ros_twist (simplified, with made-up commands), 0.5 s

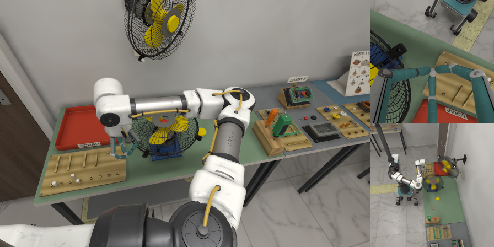R 417 0 961, 2 0 -100, -3 100 0, 8, tips 0 -9 199, 10 6 199, -9 5 199. Base. Camera -39 -154 1601, 69 -10 -72, -9 -99 6

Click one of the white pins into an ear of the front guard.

twist: {linear: {x: -0.004, y: -0.116, z: 0.051}, angular: {x: -0.01, y: -0.02, z: 0.04}}
gripper: {position: 0.007}
thumb: {thumb_x: 0.000, thumb_y: 0.000, thumb_z: 0.000}
index: {index_x: 0.000, index_y: 0.000, index_z: 0.000}
middle: {middle_x: 0.000, middle_y: 0.002, middle_z: 0.001}
cmd_vel: {linear: {x: 0.000, y: 0.000}, angular: {z: 0.000}}
